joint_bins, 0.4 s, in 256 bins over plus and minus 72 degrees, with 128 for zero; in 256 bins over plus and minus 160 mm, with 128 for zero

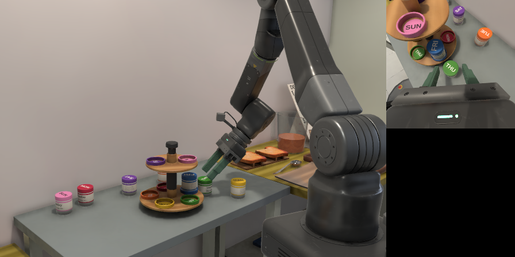R joints 6 50 92 60 50 53, 527 67 865, 17 65 -74, 97 -25 0, 56. Torso joints 486. Camera -567 652 1309, 87 -42 -24, -43 -90 1

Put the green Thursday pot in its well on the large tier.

126 134 127 132 125 124 116 128
